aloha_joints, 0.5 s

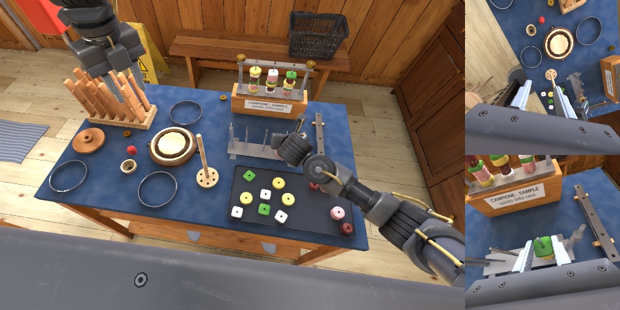R joints 33 21 -62 94 6 -71 -120, 612 -124 111, 71 -2 -70, -3 -100 0, 36. L joints 134 36 -127 118 -66 26 -142, 466 280 421, 0 0 -100, 78 -62 0, 44. Torso joints 875. Base. Head 7 58. Camera 119 8 756, 53 6 -85, 12 -99 0
[2.335, 0.624, -2.218, 2.058, -1.155, 0.460, -2.483, 0.40, 0.576, 0.366, -1.085, 1.644, 0.099, -1.239, -2.093, 0.32, 0.875, 0.000, 0.000, 0.000, 0.122, 1.012]

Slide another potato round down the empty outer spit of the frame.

[2.334, 0.623, -2.218, 2.056, -1.155, 0.460, -2.484, 0.40, 0.569, 0.369, -1.076, 1.672, 0.089, -1.265, -2.093, 0.46, 0.875, 0.000, 0.000, 0.000, 0.121, 1.012]
